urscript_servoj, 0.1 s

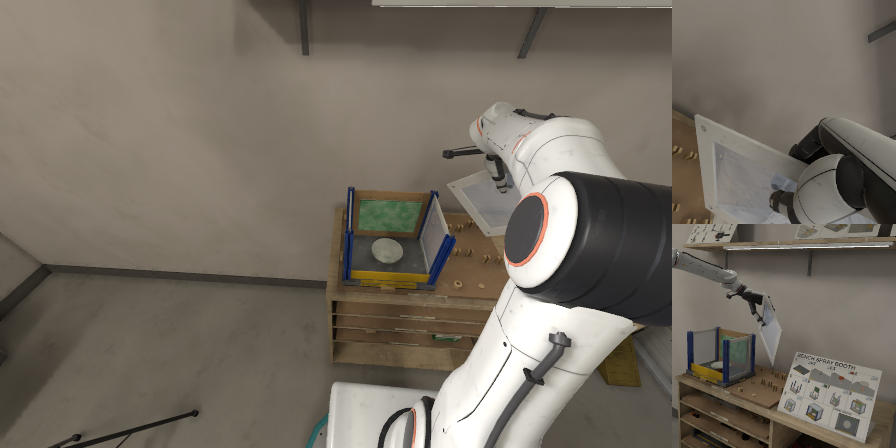R joints 15 12 93 -60 45 21, 679 -287 389, -5 -46 -89, 89 -41 17, 0, tips 22 57 176, 30 79 178, 5 76 177, -18 73 172, -39 76 155. Torso joints 551. Base. Camera 24 163 821, 72 6 -70, 8 -100 0
servoj([0.2565, 0.2055, 1.6319, -1.0471, 0.7863, 0.3612])
rq_move(255)
set_thumb([0.022, 0.057, 0.176])
set_index([0.030, 0.079, 0.178])
set_middle([0.005, 0.076, 0.177])
set_ring([-0.018, 0.073, 0.172])
set_little([-0.039, 0.076, 0.155])
set_torso([0.551])
set_base([0.000, 0.000, 0.0000])

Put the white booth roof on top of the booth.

servoj([0.2169, 0.1404, 1.6857, -1.0821, 0.8027, 0.2348])
set_thumb([0.023, 0.089, 0.162])
set_index([0.028, 0.058, 0.169])
set_middle([0.006, 0.068, 0.173])
set_ring([-0.017, 0.068, 0.170])
set_little([-0.039, 0.077, 0.155])
